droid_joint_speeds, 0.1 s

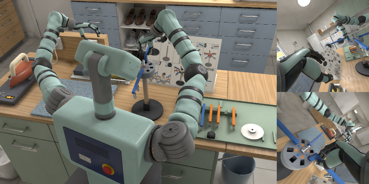R joints 100 17 -41 55 134 -108 -10, 498 104 1212, 8 2 -100, -27 96 0, 6, tips 13 30 104, 20 49 105, 5 49 104. L joints 57 75 -13 57 163 -110 -5, 516 427 1215, 4 -54 -84, -64 64 -43, 48, tips 13 -9 104, 18 -70 105, 3 -70 105. Torso joints 283. Base. Camera -454 -434 1879, 65 41 -64, 48 -87 -7

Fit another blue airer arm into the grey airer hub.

[-0.06, -0.04, 0.00, 0.00, 0.01, -0.02, -0.10, 1.00, -0.001, -0.019, 0.010, -0.003, 0.013, 0.011, 0.004, 0.018, 0.008, 0.00, 0.00, 0.00, 0.01, 0.00, 0.00, 0.00, 0.41, 0.000, 0.000, 0.000, 0.000, 0.000, 0.000, 0.000, 0.000, 0.000, 0.000, 0.000, 0.000, 0.00]
